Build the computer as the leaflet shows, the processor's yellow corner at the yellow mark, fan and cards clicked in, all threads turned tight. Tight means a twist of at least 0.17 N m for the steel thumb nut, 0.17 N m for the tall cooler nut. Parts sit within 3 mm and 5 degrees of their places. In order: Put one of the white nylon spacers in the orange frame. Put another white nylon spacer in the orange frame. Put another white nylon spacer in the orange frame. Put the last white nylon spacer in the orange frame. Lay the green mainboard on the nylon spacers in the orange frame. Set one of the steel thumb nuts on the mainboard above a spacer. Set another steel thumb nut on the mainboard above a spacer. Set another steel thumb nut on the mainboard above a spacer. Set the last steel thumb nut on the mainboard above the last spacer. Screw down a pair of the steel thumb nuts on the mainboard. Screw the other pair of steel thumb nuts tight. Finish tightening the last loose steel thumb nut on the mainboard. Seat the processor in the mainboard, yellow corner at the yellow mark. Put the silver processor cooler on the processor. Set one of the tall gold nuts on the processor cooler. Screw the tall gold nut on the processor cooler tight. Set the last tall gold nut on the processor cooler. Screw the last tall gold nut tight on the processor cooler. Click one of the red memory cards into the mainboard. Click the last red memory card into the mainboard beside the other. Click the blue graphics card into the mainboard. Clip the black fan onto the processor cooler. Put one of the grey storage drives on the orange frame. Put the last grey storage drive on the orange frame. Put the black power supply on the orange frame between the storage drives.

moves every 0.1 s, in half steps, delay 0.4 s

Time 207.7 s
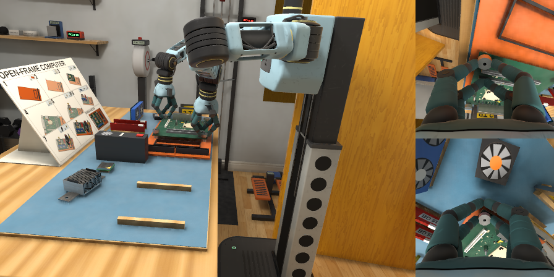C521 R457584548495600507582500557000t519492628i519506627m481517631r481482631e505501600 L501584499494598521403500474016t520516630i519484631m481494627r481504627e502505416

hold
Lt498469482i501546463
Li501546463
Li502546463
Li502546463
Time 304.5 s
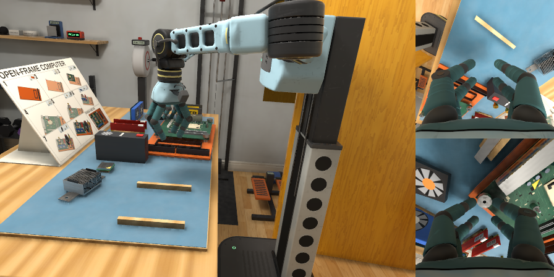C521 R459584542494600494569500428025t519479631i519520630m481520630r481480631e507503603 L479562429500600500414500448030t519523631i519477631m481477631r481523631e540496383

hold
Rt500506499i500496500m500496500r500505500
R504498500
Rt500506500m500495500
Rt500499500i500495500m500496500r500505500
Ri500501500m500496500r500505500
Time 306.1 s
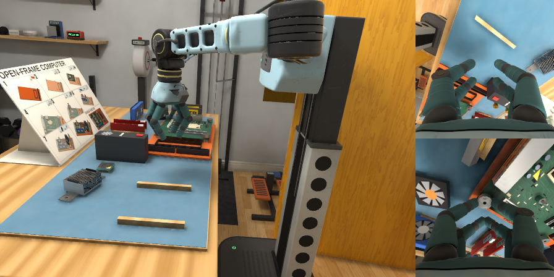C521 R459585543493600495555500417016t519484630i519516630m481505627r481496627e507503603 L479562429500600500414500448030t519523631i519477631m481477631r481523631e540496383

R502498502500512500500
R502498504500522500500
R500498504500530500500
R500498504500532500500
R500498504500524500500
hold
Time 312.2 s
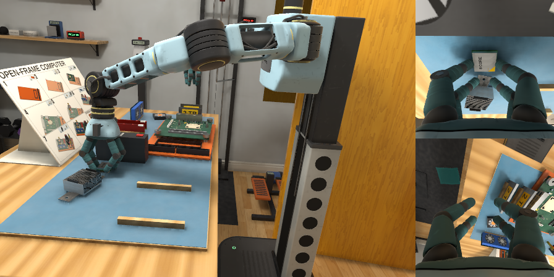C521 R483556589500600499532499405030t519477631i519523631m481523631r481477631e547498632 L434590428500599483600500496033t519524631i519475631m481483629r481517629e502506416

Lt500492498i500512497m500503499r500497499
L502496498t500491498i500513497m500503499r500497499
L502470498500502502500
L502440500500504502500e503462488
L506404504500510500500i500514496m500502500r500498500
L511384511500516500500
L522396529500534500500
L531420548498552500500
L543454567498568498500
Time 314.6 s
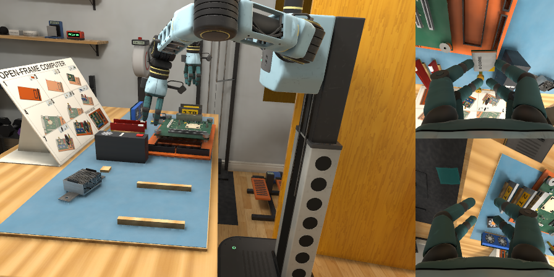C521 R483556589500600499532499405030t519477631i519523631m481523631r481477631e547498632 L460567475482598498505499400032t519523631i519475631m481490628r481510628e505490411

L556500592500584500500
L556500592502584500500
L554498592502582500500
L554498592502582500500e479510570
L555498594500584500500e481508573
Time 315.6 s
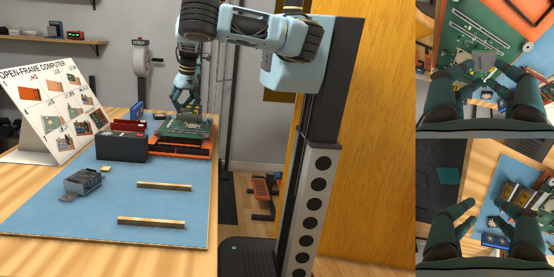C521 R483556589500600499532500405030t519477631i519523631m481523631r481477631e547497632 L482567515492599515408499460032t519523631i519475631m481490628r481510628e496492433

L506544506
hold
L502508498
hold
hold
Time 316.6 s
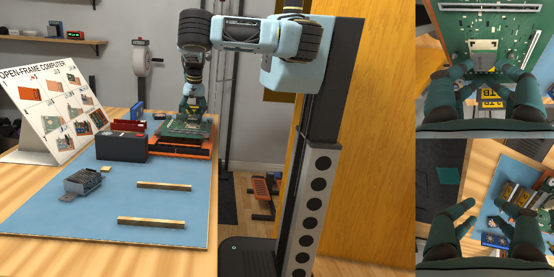C521 R483556589500600499532499405030t519477631i519523631m481523631r481477631e547498632 L490577529500599517400499506032t519523631i519475631m481490628r481510628e494499447

L504524500
L504520500
L504514498
L502510498
L502506498
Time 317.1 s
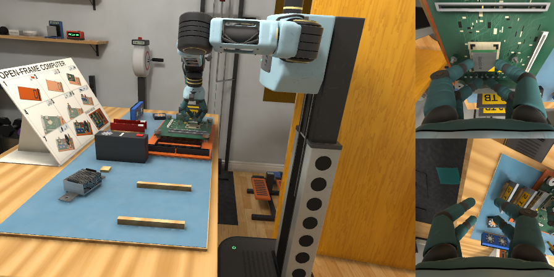C521 R483556589500600499532499405030t519477631i519523631m481523631r481477631e547498632 L490580529501599514400500507032t519523631i519475631m481490628r481510628e494501449

hold
hold
hold
Lt500494498i500511497
L502500498t500498499i500504499
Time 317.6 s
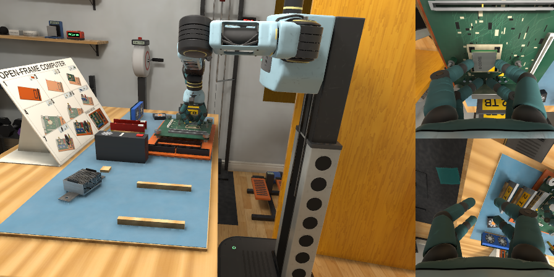C521 R483556589500600499532499405030t519477631i519523631m481523631r481477631e547498632 L490584529502599514400501507032t519523631i519475631m481490628r481510628e494503450

Lt500501500i500499500m500499500r500501500
Lt500503500i500497500m500497500r500503500
Lt500505500i500495500m500494500r500506500
Lt500509500i500492500m500485502r500515502
Lt500506500i500496500m500485503r500516503
Lt500502500i500499500m500487503r500513503
Li500502500m500492502r500508502
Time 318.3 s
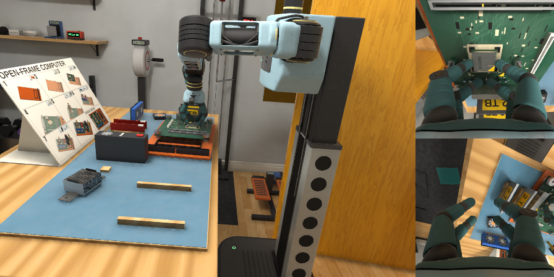C521 R483556589500600499532499405030t519477631i519523631m481523631r481477631e547498632 L490584529501599514400500507036t519525631i519473631m481488628r481512628e494503450

hold
Lm500497500
L502498498
L502494496t500505500i500494500m500493500r500507500
L497472488500494500500t500512500i500488500m500487500r500514500
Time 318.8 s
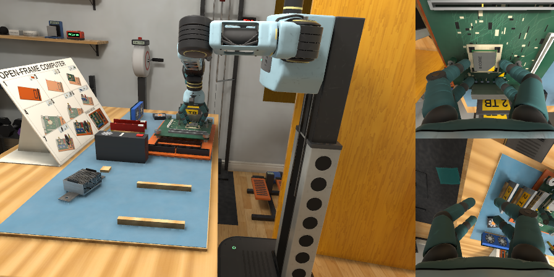C521 R483556589500600499532499405030t519477631i519523631m481523631r481477631e547498632 L490584529501599514400501507046t519531631i519469631m481472631r481528631e494503450

L490448475500484500500
L478426449502468500500i500492500e502454448
L467418426502450500500e509446421
L455424405500438500500e516448407
L451436393500430500500e523456402
L446456385500424500500
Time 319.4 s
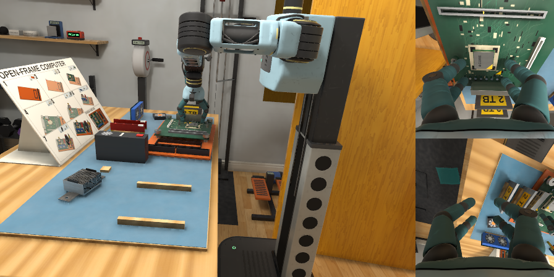C521 R483556589500600499532499405030t519477631i519523631m481523631r481477631e547498632 L490581528501599514400501504064t519541631i519461631m481461631r481540631e494501448

L444474382500418500500
L443488378500416500500
L443494376500414500500
L441498376500414500500e539492427
L441500376500414500500
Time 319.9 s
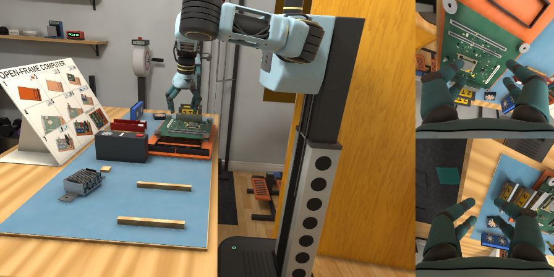C521 R483556589500600499532499405030t519477631i519523631m481523631r481477631e547498632 L480566510494599514407500462069t519543631i519457631m481457631r481543631e497491429

L441500376498416500500
L441500376498416500500
L441500376498416500500
L439500374498414502500
L439500374498414502500e524500472
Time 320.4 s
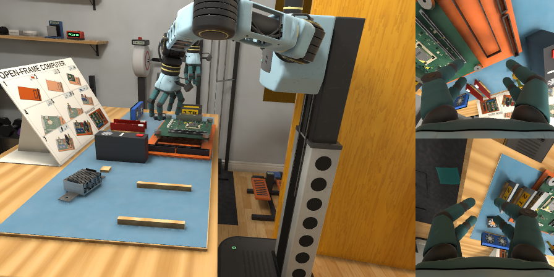C521 R483556589500600499532499405030t519477631i519523631m481523631r481477631e547498632 L467565482487599509451501413069t519543631i519457631m481457631r481543631e505490412

L441500376498414502500
L441498376498416502500
L439498376498416502500
L439500378498416502500
L439504378498416500500
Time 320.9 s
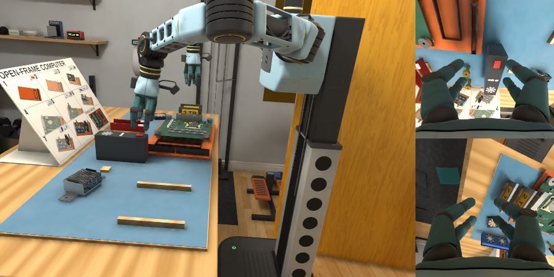C521 R483556589500600499532499405030t519477631i519523631m481523631r481477631e547498632 L454565456484599499510501400069t519543631i519457631m481457631r481543631e512491402

L442518382498418500500e481514517
L444532384496420500500e472518528
L446552391496424502500e464528537
L451564399496430502500
L462568418496444502500
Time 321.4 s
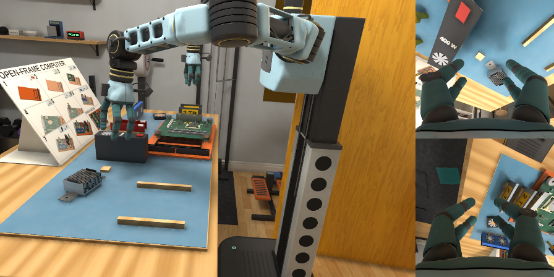C521 R483556589500600499532499405030t519477631i519523631m481523631r481477631e547498632 L441565430488599490565500424069t519543631i519457631m481457631r481543631e514493400

L472560442496460502500
L486540469498478504500
L495520486
hold
hold
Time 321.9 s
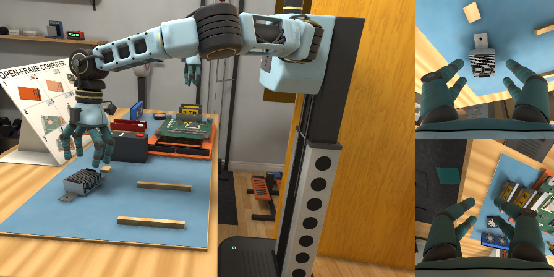C521 R483556589500600499532500405030t519477631i519523631m481523631r481477631e547498632 L431577409495599484593499464069t519543631i519457631m481457631r481543631e507499407

L502500500
hold
L500510500
L498526502500502500500
L498540502
L500546502500502500500
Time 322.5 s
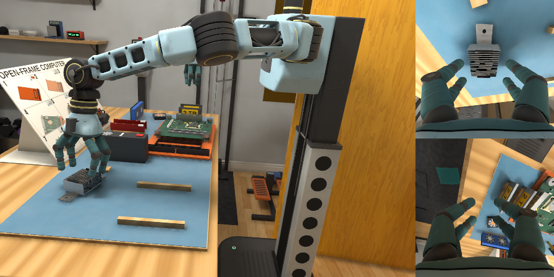C521 R483556589500600499532499405030t519477631i519523631m481523631r481477631e547498632 L429580407495599484596500471069t519543631i519457631m481457631r481543631e505503409

L500540502t500487500i500512500m500512500r500488500
L502526502
L502512500i500511500m500511500r500489500
Lt500493499i500512498m500512498r500488498
L504504500t500479495i500533490m500533490r500468490
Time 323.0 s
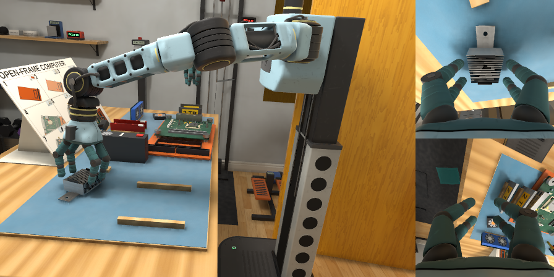C521 R483556589500600499532499405030t519477631i519523631m481523631r481477631e547498632 L429586407495599484595500470069t519543631i519457631m481457631r481543631e504506412

Lt500467488i500550476m500549477r500451477
Lt500466487i500551475m500550475r500451476
Lt500468488m500549476
L504498502t500469489i500549477m500548477r500453478
L507478510500504500500t500470489i500548478m500547478r500454479
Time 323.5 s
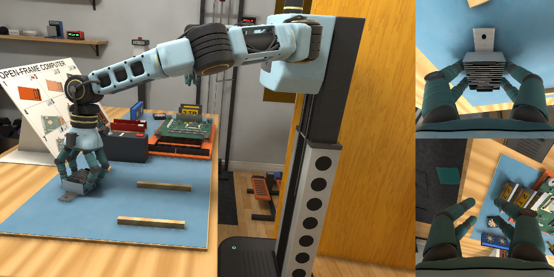C521 R483556589500600499532499405030t519477631i519523631m481523631r481477631e547498632 L429589407495599484595500470052t519533631i519465631m481466631r481534631e504508413

L513450521500508500500t500470490m500547479r500455480
Re496500498 L523420539500514500500e518444469
L534402558500518500500e526432464
L545400573500522500500
L550406587500526498500t500471490i500547479m500546479
L555426596500530498500
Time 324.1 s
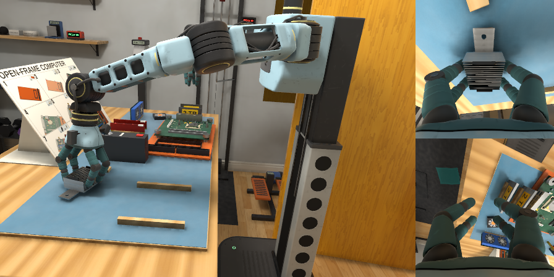C521 R483556589500600499532499405030t519477631i519523631m481523631r481477631e547498632 L429587408494598484595500468051t519532630i519465631m481466631r481533631e505506411

L557444606500534498500
L562466614500538498500e508474497
L566482618502540498500e498480506
L568492618502540498500e491484515
L568496620502538498500
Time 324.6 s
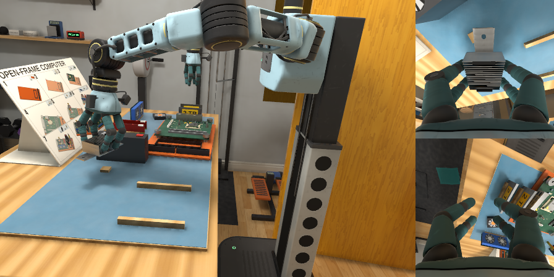C521 R483556589500600499532499405030t519477631i519523631m481523631r481477631e547498632 L437569423491598484588500453051t519532630i519465631m481466631r481533631e510494403

L566496620500538498500
L566498620500538498500
L566498620502538498500
L568498620502540498500e469490548
L568498618502540500500e468488554
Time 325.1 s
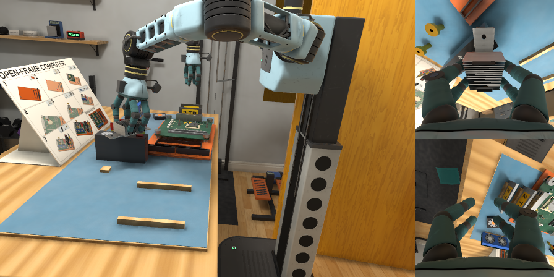C521 R483556589500600499532499405030t519477631i519523631m481523631r481477631e547498632 L448565445488598487574500433051t519532630i519465631m481466631r481533631e511490404

L566498618502540500500e466488562
L566498618502538500500
L566498620502538500500
L566498618502538500500
L566500618502540498500
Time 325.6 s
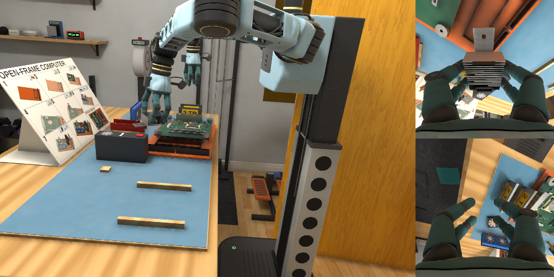C521 R483556589500600499532499405030t519477631i519523631m481523631r481477631e547498632 L463565472485598491551499414051t519532630i519465631m481466631r481533631e505488412

L566506616502540498500e474504594
L566516616502538500500e477510602
L562530610502536500500e483516601
L559542602502534500500
L550544585502528500500
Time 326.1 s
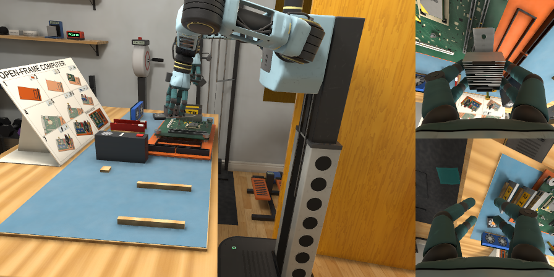C521 R483556589500600499532499405030t519477631i519523631m481523631r481477631e547498632 L474565495483598495528499404051t519532630i519465631m481466631r481533631e498487428

L541538565502522500500
L525524540502514500500
hold
hold
hold
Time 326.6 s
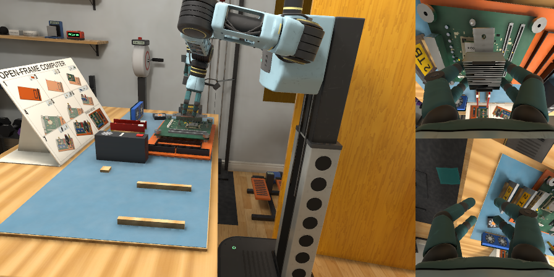C521 R483556589500600499532499405030t519477631i519523631m481523631r481477631e547498632 L488571520483599499500499400051t519532630i519465631m481466631r481533631e494491448

hold
hold
L502502496500502502500
L499506492502504502500
L499508492
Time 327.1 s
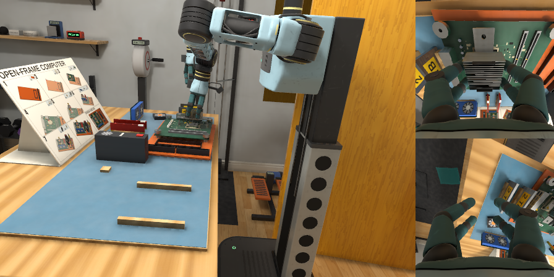C521 R483556589500600499532499405030t519477631i519523631m481523631r481477631e547498632 L491575525483599501494500400051t519532630i519465631m481466631r481533631e494493453

L500508494
L502510496
L502510498
L502512500
L502514498
L502514498
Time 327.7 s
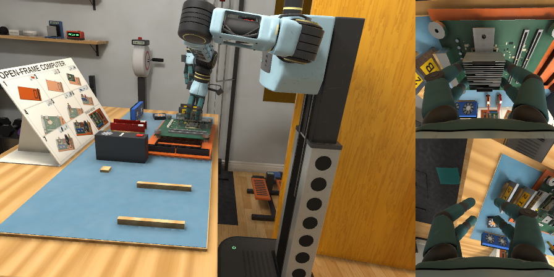C521 R483556589500600499532499405030t519477631i519523631m481523631r481477631e547498632 L490576524483598502492501400051t519532630i519465631m481466631r481533631e494494452

L502510498
L502506498
hold
hold
hold
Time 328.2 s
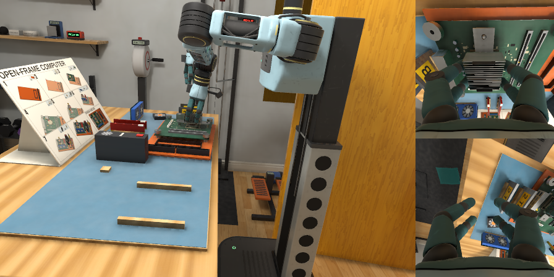C521 R483556589500600499532499405030t519477631i519523631m481523631r481477631e547498632 L490579524483598502492501400051t519532630i519465631m481466631r481533631e494496453

hold
Lt500477494i500538487m500537487r500465488
Lt500492499i500514498m500513498r500487498
Lt500501500i500499500m500499500r500501500
Lt500503500i500497500m500497500r500503500
Lt500505500i500495500m500495500r500505500
Lt500507500i500494500m500494500r500506500
hold
Lt500503501i500498500m500498500r500503500
Lr500501500
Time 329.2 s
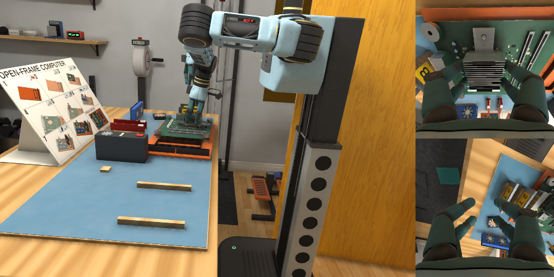C521 R483556589500600499532499405030t519477631i519523631m481523631r481477631e547498632 L490580524483598502492501400056t519535630i519463631m481464631r481536631e494496453

Li500501500
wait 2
L502494498
L502472498
L497446492500498500500t500494500i500506500m500506500r500494500
L474436472500488500500t500488500i500512500m500512500r500488500e502466468
L448440447498478500500t500488500i500512500m500512500r500488500e503468450
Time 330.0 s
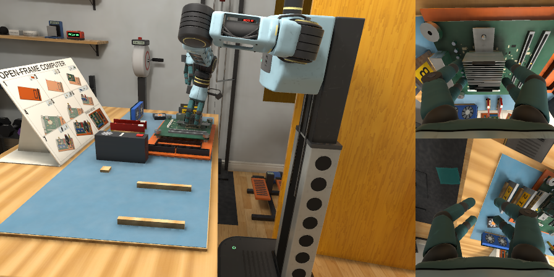C521 R483556589500600499532499405030t519477631i519523631m481523631r481477631e547498632 L490580524483598502492501400067t519541631i519458631m481459631r481541631e494496453

L425456425498470500500t500490500i500511500m500511500r500489500e506472435
L412472414500464500500t500491498i500514497m500514497r500486497
L407484408500462500500t500497500i500504500m500504500r500496500
L405492408500460500500t500489497i500515496m500515496r500485496
L405496406498460500500t500501501i500498501m500498501r500503501
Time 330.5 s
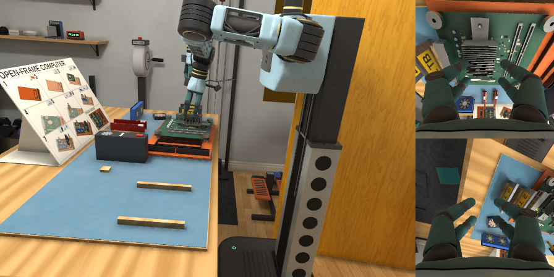C521 R483556589500600499532499405030t519477631i519523631m481523631r481477631e547497632 L486571521483598501497501400048t519531631i519467631m481467631r481532631e494491448

L405498406498460500500
L405498406498460500500m500493502e508504465
L405500406500460502500e506506472
L405508408500462502500e503510482
L407516408500462502500
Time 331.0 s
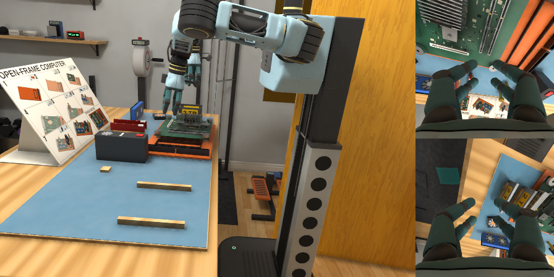C521 R483556589500600499532499405030t519477631i519523631m481523631r481477631e547498632 L469568505483599497521501402024t519521630i519480630m481481629r481519629e496490434

L410528412498462502500
L414536418498466502500
L431542433498472502500
L453542451500480502500
L474530472
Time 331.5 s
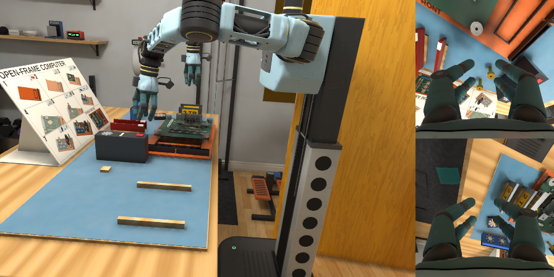C521 R483556589500600499532499405030t519477631i519523631m481523631r481477631e547498632 L447569484486599492550500414034t519525631i519475631m481475631r481525631e497492428

hold
hold
hold
hold
L502508500498508502500
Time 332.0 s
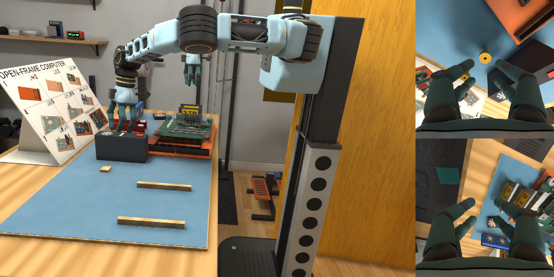C521 R483556589500600499532499405030t519477631i519523631m481523631r481477631e547498632 L434576471488599489565500424034t519525631i519475631m481475631r481526631e496499429

L500518500498516502500
L500528500500518502500
L502530500500514500500t500493500i500506500m500506500r500495500
L502524498t500489500i500511500m500511500r500489500
L502516498t500498500i500503500m500503500r500498500
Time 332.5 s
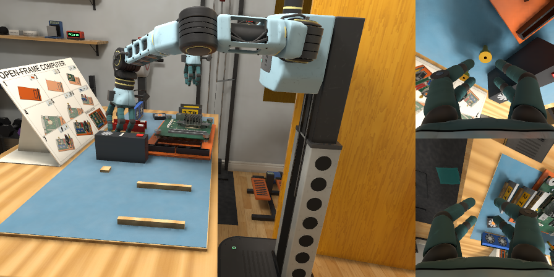C521 R483556589500600499532499405030t519477631i519523631m481523631r481477631e547498632 L433578470487598489564500424034t519525631i519475631m481475631r481526631e496499429

Lt500495498i500508498m500508498r500492498
Lt500492497i500512496m500511496r500489496
Lt500490497i500514496m500513496r500487496
Li500513495
hold
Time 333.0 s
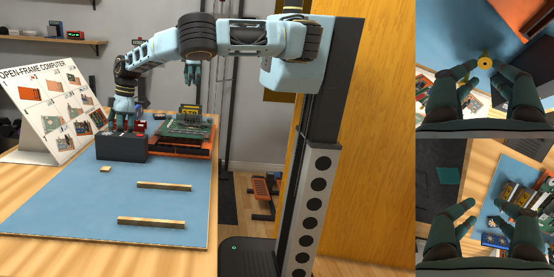C521 R483556589500600499532499405030t519477631i519523631m481523631r481477631e547498632 L432583470486598489559500419021t519519632i519481631m481482631r481519631e496502430

Li500514495
L502484498
L504456498e502476496
L504420500e505454490
L506392500500504500500
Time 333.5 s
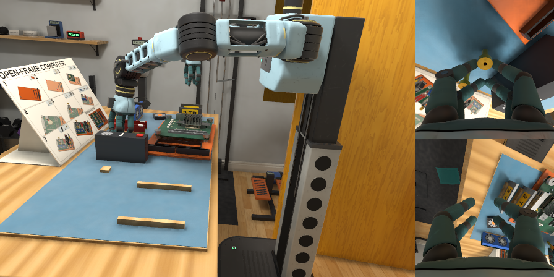C521 R483556589500600499532499405030t519477631i519523631m481523631r481477631e547498632 L432583471486598489558500419018t519517631i519482631m481493627r481508627e496503430

L519382511500510500500
L540390529500522500500
L566418552500532500500
L587452570500540498500
L600478581500544498500e504476502
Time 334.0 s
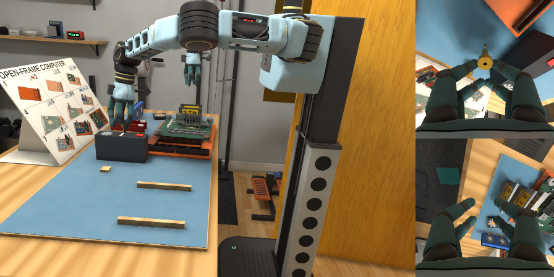C521 R483556589500600499532499405030t519477631i519523631m481523631r481477631e547498632 L433570471485598490558500418018t519517631i519483631m481493627r481508627e497497428

L606494587500548498500e501480510
L608498587500548498500e497484518
L610500587500548498500e496488522
L610500587500548498500e492492533
L608500589500548498500e491492539
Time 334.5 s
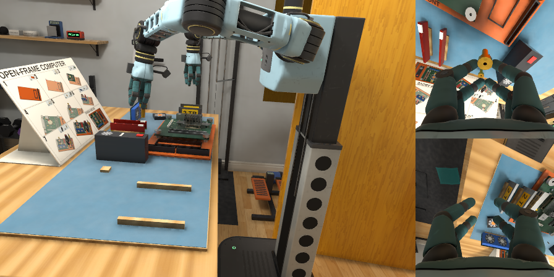C521 R483556589500600499532499405030t519477631i519523631m481523631r481477631e547498632 L447557483482598493536500407018t519517631i519483631m481493627r481508627e499488425

L608500589500548498500e489492547
L608500589502548498500
L608500589502548498500
L608500589502548498500
L606508583500546498500
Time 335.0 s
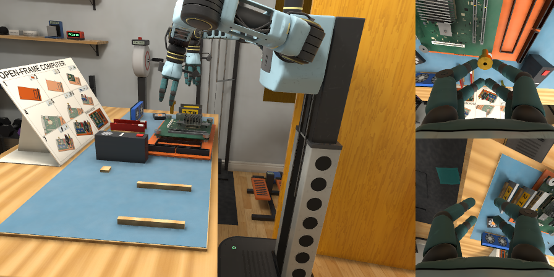C521 R483556589500600499532499405030t519477631i519523631m481523631r481477631e547498632 L469557502481598499502499400018t519517631i519483631m481493627r481508627e498485430

L598522577500544500500
L576540561500536500500e494516565
L547556537502524500500e495524544
L523554514
hold
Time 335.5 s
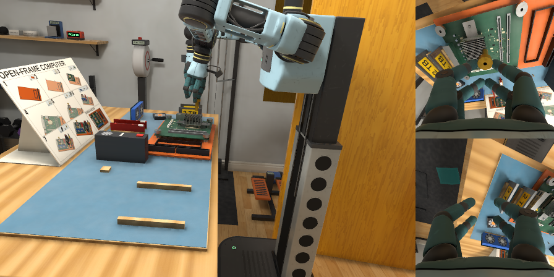C521 R483556589500600499532499405030t519477631i519523631m481523631r481477631e547498632 L490558521482598505469499405018t519517631i519483631m481493627r481508627e496484442

hold
hold
L504500498500502500500
hold
hold
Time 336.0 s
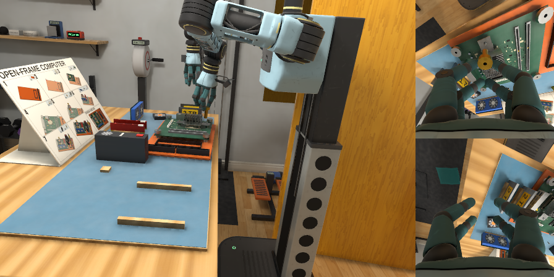C521 R483556589500600499532499405030t519477631i519523631m481523631r481477631e547498632 L498567527483598507457499410018t519517631i519483631m481493627r481508627e495488452

L506506494500500496500
L509514491497500492500
L509516491
L506514494
L504512496500500498500
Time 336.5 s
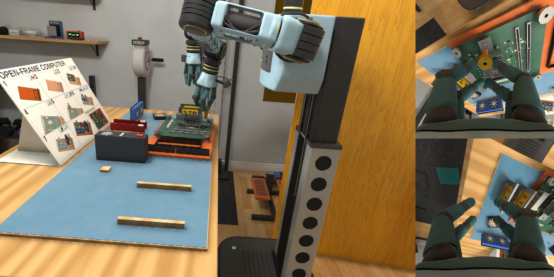C521 R483556589500600499532499405030t519477631i519523631m481523631r481477631e547498632 L498568527483598507456499410018t519517631i519483631m481493627r481508627e495488452

L502512498
L502510498
L502510498
hold
hold
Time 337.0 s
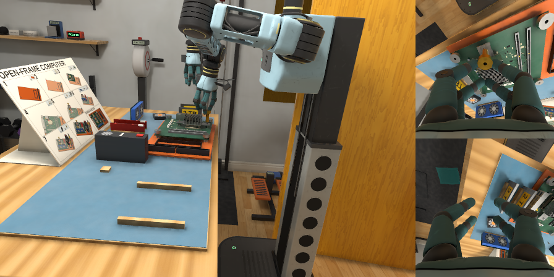C521 R483556589500600499532499405030t519477631i519523631m481523631r481477631e547498632 L499571526487599506456500410018t519517631i519483631m481493627r481508627e495490451

hold
L506498500500528500500
L510496503500562498500
L517496507498602498500e499502492
L519498509498630498500e500502494
